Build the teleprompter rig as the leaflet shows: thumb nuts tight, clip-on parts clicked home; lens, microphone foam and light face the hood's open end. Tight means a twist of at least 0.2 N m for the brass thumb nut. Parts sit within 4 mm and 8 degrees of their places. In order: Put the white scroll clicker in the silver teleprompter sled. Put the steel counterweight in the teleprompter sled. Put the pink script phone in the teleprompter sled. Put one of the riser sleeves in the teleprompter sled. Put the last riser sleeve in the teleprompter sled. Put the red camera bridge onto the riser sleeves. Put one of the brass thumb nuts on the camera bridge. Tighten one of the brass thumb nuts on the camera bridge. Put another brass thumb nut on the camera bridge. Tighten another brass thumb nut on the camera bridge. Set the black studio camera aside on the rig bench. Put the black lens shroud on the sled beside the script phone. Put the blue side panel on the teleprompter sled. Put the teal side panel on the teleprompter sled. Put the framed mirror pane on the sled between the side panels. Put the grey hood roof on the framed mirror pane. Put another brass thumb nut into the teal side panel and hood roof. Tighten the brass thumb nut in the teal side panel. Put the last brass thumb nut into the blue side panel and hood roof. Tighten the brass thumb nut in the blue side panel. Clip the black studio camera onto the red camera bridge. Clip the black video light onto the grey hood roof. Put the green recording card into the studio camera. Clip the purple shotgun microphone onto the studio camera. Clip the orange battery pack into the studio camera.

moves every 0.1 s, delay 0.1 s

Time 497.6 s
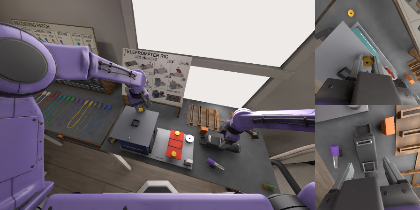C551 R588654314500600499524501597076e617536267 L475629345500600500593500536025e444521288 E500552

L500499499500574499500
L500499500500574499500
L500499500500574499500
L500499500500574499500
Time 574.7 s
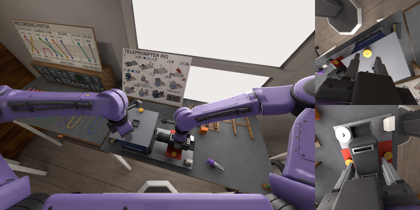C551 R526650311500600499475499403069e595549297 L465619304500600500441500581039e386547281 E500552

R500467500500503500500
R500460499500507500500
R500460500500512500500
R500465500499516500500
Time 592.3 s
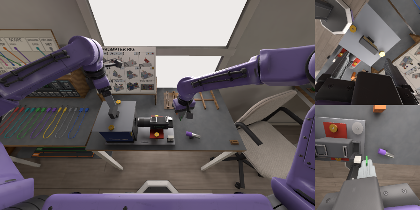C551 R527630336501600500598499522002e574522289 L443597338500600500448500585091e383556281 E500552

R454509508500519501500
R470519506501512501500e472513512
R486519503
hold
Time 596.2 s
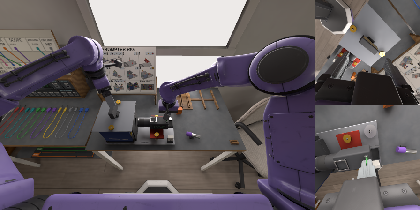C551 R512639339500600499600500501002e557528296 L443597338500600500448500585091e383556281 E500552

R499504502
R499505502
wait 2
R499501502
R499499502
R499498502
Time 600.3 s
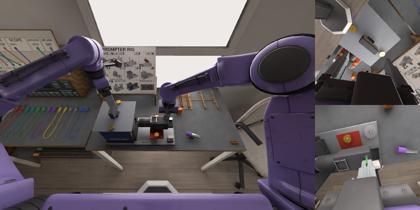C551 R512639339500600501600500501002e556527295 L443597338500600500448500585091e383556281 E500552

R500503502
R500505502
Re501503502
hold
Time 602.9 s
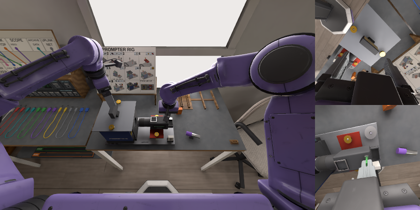C551 R512639339500600504600500501002e556527296 L443596338500600500448500585091e383556282 E500552

hold
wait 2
R500505503
R500499503
R500498502
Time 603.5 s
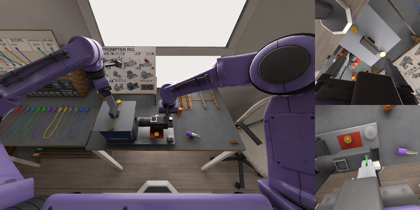C551 R512639339500600504600500501002e556527295 L443597338500600500448500585091e383556282 E500552

hold
R500499502
R500501502
R500503503
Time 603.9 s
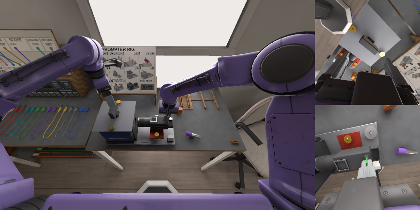C551 R512639339500600504600500501002e556526294 L443596338500600500448500585091e383556281 E500552

R500504503
hold
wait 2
R500501503
R500499502
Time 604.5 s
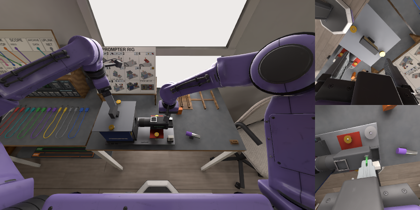C551 R512639339500600504600500501002e556526295 L443597338500600500448500585091e383556282 E500552

R500498503
hold
R500499503
R500501503
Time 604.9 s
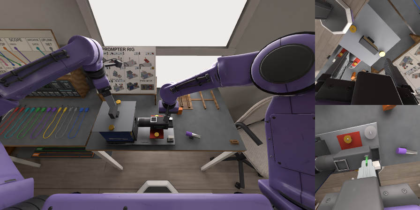C551 R512639338500600503600500501002e556526294 L443597338500600500448500585091e383556281 E500552

R500503503
R500504503
hold
hold
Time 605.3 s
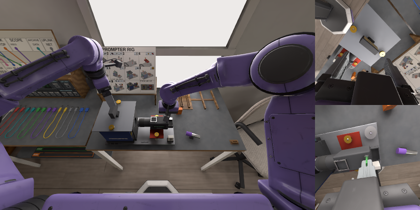C551 R512639339500600504600500501002e556526295 L443597338500600500448500585091e383556282 E500552

hold
R500501503
R500499503
R500498503
hold
R500499503
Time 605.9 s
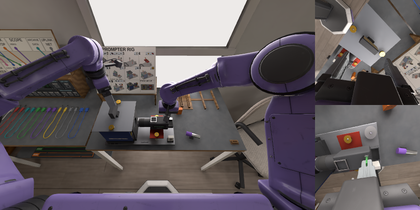C551 R512639339500600503600500501002e556526294 L443597338500600500448500585091e383556281 E500552

R500501503
R500503503
R500504503
hold
hold
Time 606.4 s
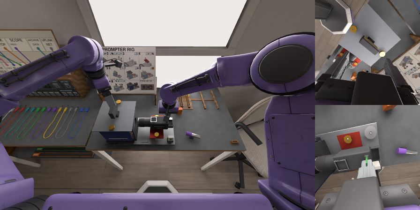C551 R512639339500600504600500501002e555526295 L443597338500600500448500585091e383556282 E500552

hold
R500501503
R500499503
R500498503
hold
R500499503
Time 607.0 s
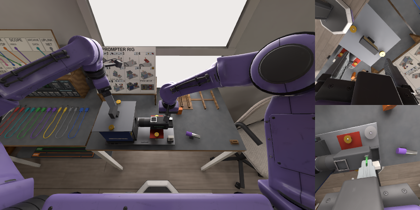C551 R512639339500600503600500501002e556526294 L443597338500600500448500585091e383556281 E500552

R500501503
R500503503
R500504503
hold
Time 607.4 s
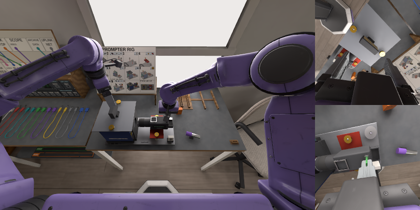C551 R512639339500600504600500501002e555526295 L443597338500600500448500585091e383556282 E500552

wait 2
R500501503
R500499503
R500498503
hold
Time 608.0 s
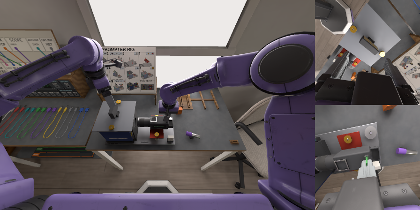C551 R512639339500600503600500501002e556526294 L443597338500600500448500585091e383556281 E500552

R500500503
R500501503
R500503503
R500504503
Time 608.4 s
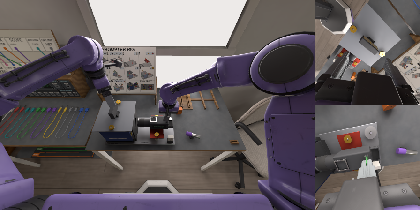C551 R512639339500600504600500501002e555526294 L443597338500600500448500585091e383556282 E500552

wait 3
R500506502
hold
R500507502
R500508502
hold
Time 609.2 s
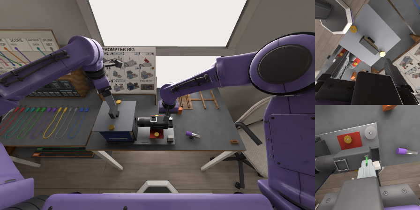C551 R512639339500600504600500501002e555526295 L443597338500600500448500585091e383557282 E500552

hold
R500507502
R500505502
R500504502e500502502
Re501502502
R500503502
R500502502
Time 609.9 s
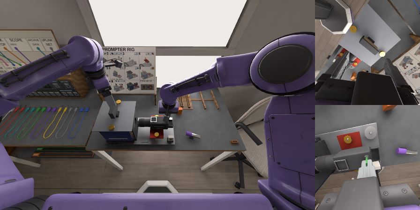C551 R512639339500600504600500501002e556526295 L443597338500600500448500585091e383557282 E500552

hold
hold
R500502502501500499500
hold
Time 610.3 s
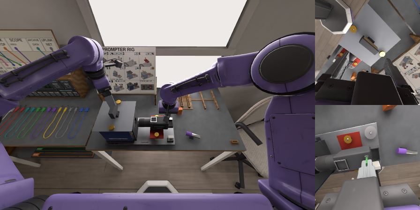C551 R512639339500600504600500501002e556526295 L443597338500600500448500585091e383556282 E500552

hold
hold
R500504502
R500505502
R500508502
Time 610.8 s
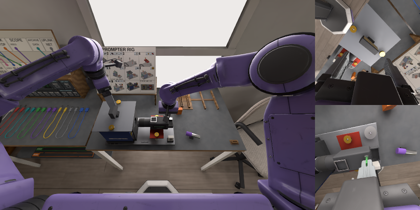C551 R512639339501600504600499501002e555526295 L443597338500600500448500585091e383556282 E500552

R500510502
R500511502
R500510502
R500508502
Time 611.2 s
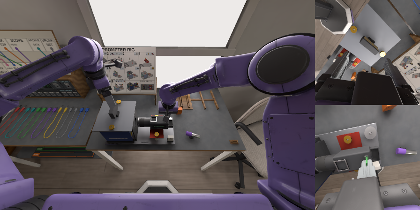C551 R512639340501600504600499501002e555527295 L443597338500600500448500585091e383557282 E500552

R500505502
R500504502
R500503502
hold
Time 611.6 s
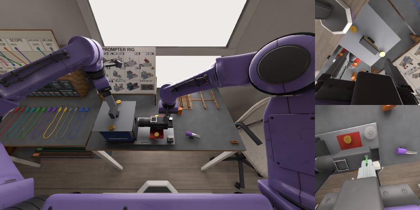C551 R512639339501600504600499501002e555526295 L443597338500600500448500585091e383557282 E500552

R500502502
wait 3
R500496502
R500491502
R500490502
hold
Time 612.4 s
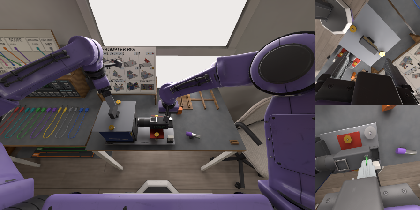C551 R512638338501600504600499501002e555526294 L443597338500600500448500585091e383556281 E500552

hold
hold
hold
hold
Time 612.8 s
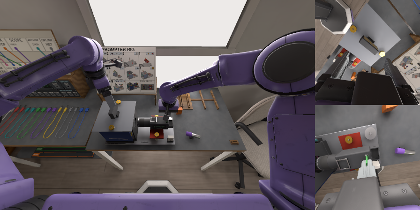C551 R512636339500600505600500501002e556525293 L443597338500600500448500585091e383556281 E500552

R500501499499500501500
R500502499
R500504500
R500505500
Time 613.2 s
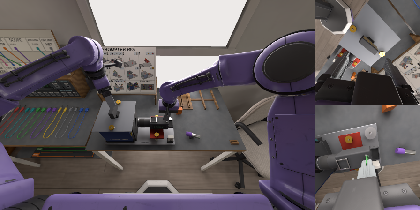C551 R512637339500600504600500501002e556525293 L443597338500600500448500585091e383556281 E500552

R500506500
R500507500
hold
hold
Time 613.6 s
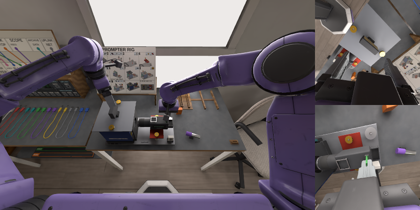C551 R512637339500600505600500501002e556525294 L443597338500600500448500585091e383557282 E500552

hold
R500505500
R500503500
R500503501
hold
R501504501499500501500
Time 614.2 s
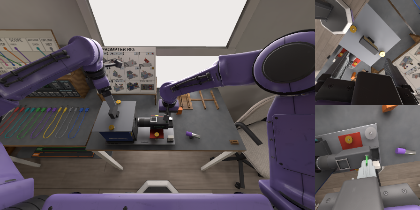C551 R512637339500600504600500501002e556525293 L443597338500600500448500585091e383556281 E500552

R500506501
R500508501
R500509501
hold
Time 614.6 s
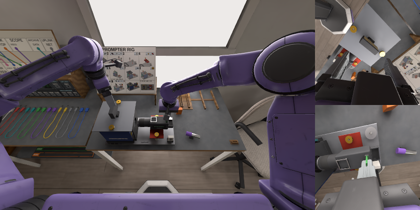C551 R512637340499600504600501501002e556525294 L443597338500600500448500585091e383557282 E500552

hold
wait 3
R501509503
R501509505
R501510505
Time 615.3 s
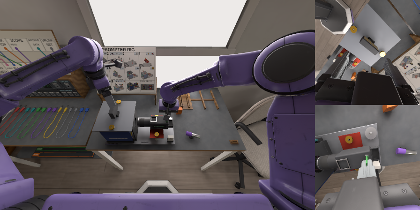C551 R512637340499600504600501501002e556525294 L443597338500600500448500585091e383557282 E500552

R501512505
R501514505
R501515505
hold
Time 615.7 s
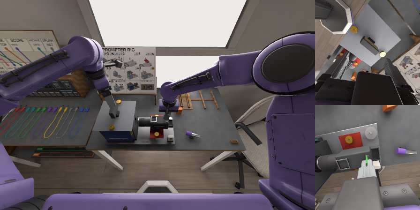C551 R512637341499600504600501501002e556526296 L443596339500600500448500585091e383557283 E500552

hold
hold
R501509504498500500500
R501503502e505503502
R500499500496500499500
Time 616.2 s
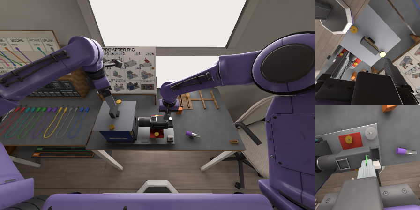C551 R512637340499600503600501501002e557526295 L443597338500600500448500585091e383557283 E500552

R500497498496500499500
hold
hold
R499497498
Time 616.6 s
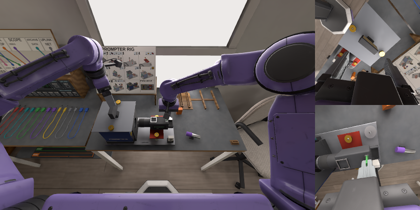C552 R512636338500600500600500501002e558526294 L443597338500600500448500585091e383556281 E500552

hold
hold
hold
hold
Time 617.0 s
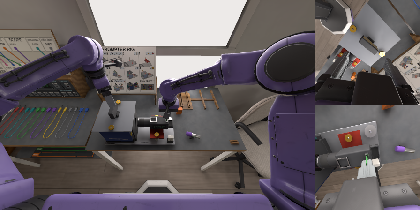C551 R512636338500600500600500501002e558526294 L443597338500600500448500585091e383556281 E500552

R501501500
R501502500
R501504500
R501506501
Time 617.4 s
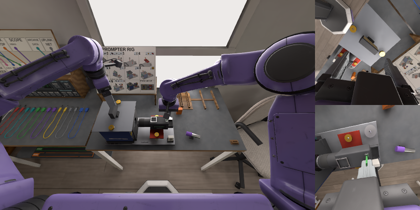C551 R512636339500600500600500501002e558526294 L443597338500600500448500585091e383556281 E500552

R500507500
R500507500
R500507501
R500508501
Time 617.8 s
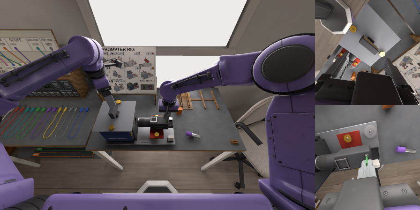C551 R512637339500600500600500501002e557527295 L443597338500600500448500585091e383556281 E500552

R500508501
R500509501
hold
hold
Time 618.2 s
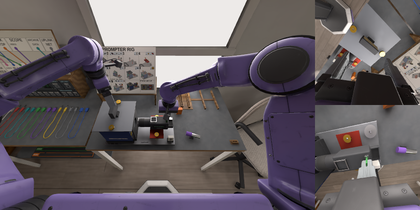C551 R512639339500600500600500501002e557528296 L443597338500600500448500585091e383556282 E500552

R500504501
R500503501
R500502501
R500501501
R500500501
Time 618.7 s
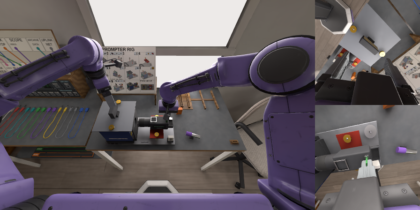C551 R512639339500600500600500501002e557528296 L443597338500600500448500585091e383556282 E500552

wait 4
R500499501
R500498501
hold
hold
hold
R500499501
R500500501501500500514
hold
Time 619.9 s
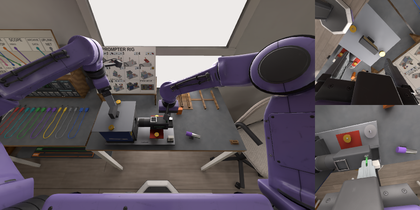C551 R512639339500600499600500501002e557528295 L443597338500600500448500585091e383556281 E500552

hold
hold
R501499499
R501489499
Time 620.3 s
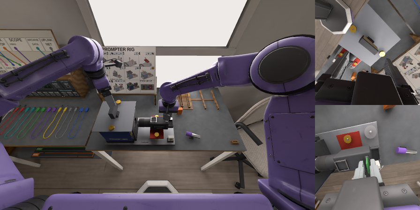C551 R512639339500600500600500501016e557528295 L443597338500600500448500585091e383556281 E500552

R502476499500499500500
R512465497500491500500
R524461493500481500527
R537472489500470500500e549488485
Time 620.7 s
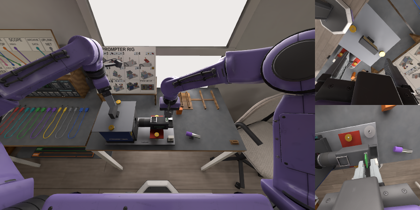C551 R514631338500600500600500506017e559524293 L443597338500600500448500585091e383556281 E500552

R546487487500464500500
R549511487499461500500
R549530488499461499500
R547544488499462499500
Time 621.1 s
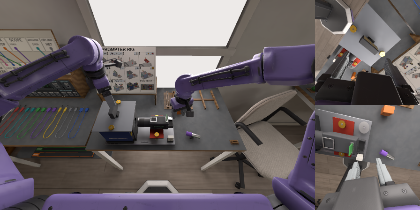C551 R528628335499600500590501543043e575522289 L443597338500600500448500585091e383556281 E500552

R546548487500463499500e540528506
R546550487500463500500
R545550487500464500500
R544552487500465500500
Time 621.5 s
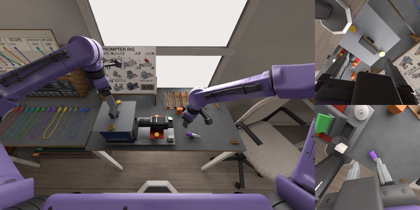C551 R543643331500600500565501576043e589530291 L443597338500600500448500585091e383556281 E500552

R541552488501468500500
R532547491501474500500
R522538493500482500500e514525504
R513524496500490500500e507518504
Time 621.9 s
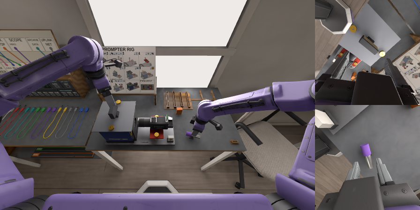C551 R555660328499600500535500594043e598541292 L443597338500600500448500585091e383556281 E500552

Re504509502
hold
hold
hold
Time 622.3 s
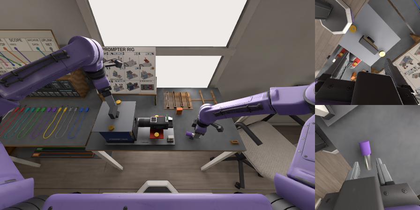C551 R558664327499600500529501596043e600545293 L443597338500600500448500585091e383557281 E500552

R500508500
R500516500501500499500
R501523500
R501524500
R500521500e496514508
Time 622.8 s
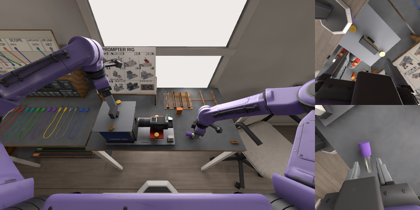C551 R558668327500600500529500596043e598547295 L443597338500600500448500585091e383557281 E500552

R500516499
R500510500
R500506500
hold
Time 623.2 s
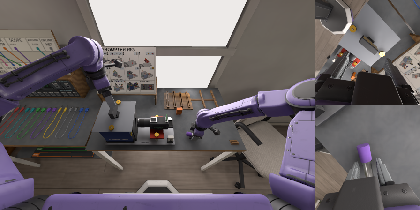C551 R558674327500600500529500596043e597551297 L443597338500600500448500585091e383557281 E500552

hold
R500500500
R500500499500500500460
R500500499500500500460
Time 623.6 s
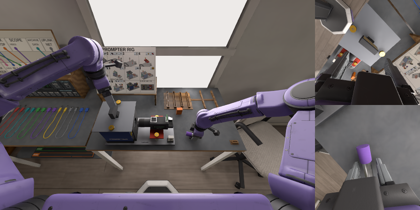C551 R558675327500600500529499596043e596552297 L443597338500600500448500585091e383557281 E500552

R500500500500500500460
R500500500500500500490
R500498500500500500490
R499487499500500500490
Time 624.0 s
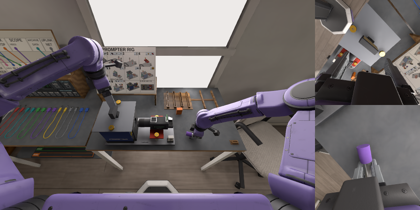C551 R558675327500600500529499596021e596552298 L443597338500600500448500585091e383557281 E500552

R496474497
R484461491500498500500
R471453484500496500500e495468488
R458450480499495500500e488467490
